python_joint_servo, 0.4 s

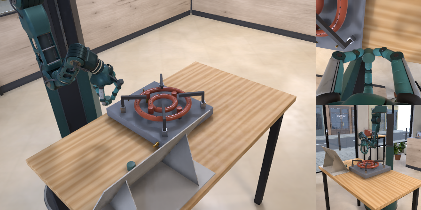R joints -50 2 133 45 -112 142, 188 259 161, -12 0 -99, 44 -89 -5, 27, tips 0 -21 152, 19 11 152, -20 12 151. Torso joints 751. Base. Camera 1169 526 809, -82 -5 -57, -3 100 -5
arm.servo_j([-0.868, 0.039, 2.321, 0.790, -1.962, 2.479])
arm.gripper.move(0.027)
arm.move_thumb(0.000, -0.021, 0.152)
arm.move_index(0.019, 0.011, 0.152)
arm.move_middle(-0.020, 0.012, 0.151)
torso.move(0.751)
base.move(0.000, 0.000, 0.000)

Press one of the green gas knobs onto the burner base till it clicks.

arm.servo_j([-1.330, 0.068, 2.301, 0.648, -1.867, 2.549])
arm.gripper.move(0.012)
arm.move_thumb(0.000, -0.008, 0.146)
arm.move_index(0.001, 0.001, 0.143)
arm.move_middle(-0.003, 0.002, 0.143)
